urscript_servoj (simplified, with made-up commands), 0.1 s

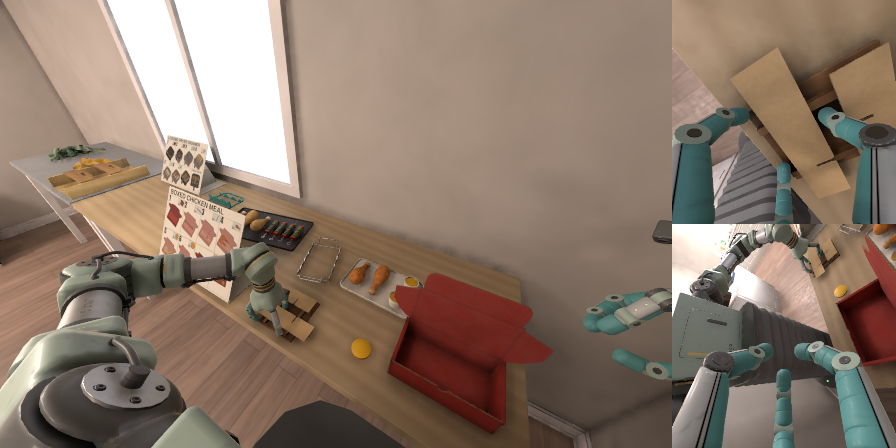R joints 88 54 -72 95 -68 109 -105, 403 -169 391, -42 74 -53, 26 -46 -85, 29, tips 0 -23 147, 20 11 146, -20 11 146. L joints 33 72 -54 111 -140 92 8, 367 419 22, 0 0 -100, 100 -2 0, 88, tips 0 52 147, 45 -26 147, -45 -26 146. Torso joints 461. Base. Head 30 35. Camera 102 44 664, 71 41 -58, 50 -87 0
right: servoj([1.5352, 0.9440, -1.2479, 1.6639, -1.1932, 1.8992, -1.8252])
right: rq_move(202)
right: set_thumb([0.000, -0.023, 0.147])
right: set_index([0.020, 0.011, 0.146])
right: set_middle([-0.020, 0.011, 0.146])
left: servoj([0.5695, 1.2516, -0.9400, 1.9376, -2.4350, 1.6141, 0.1320])
left: rq_move(98)
left: set_thumb([0.000, 0.052, 0.147])
left: set_index([0.045, -0.026, 0.147])
left: set_middle([-0.045, -0.026, 0.146])
set_torso([0.461])
set_base([0.000, 0.000, 0.0000])
set_head([0.5238, 0.6096])

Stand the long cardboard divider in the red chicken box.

right: servoj([1.5352, 0.9434, -1.2482, 1.6628, -1.1934, 1.8997, -1.8258])
left: servoj([0.5739, 1.2522, -0.9405, 1.9418, -2.4380, 1.6203, 0.1327])
left: rq_move(97)
left: set_thumb([0.000, 0.052, 0.146])
left: set_middle([-0.045, -0.026, 0.147])
set_base([0.000, 0.000, -0.0001])
set_head([0.5215, 0.6099])
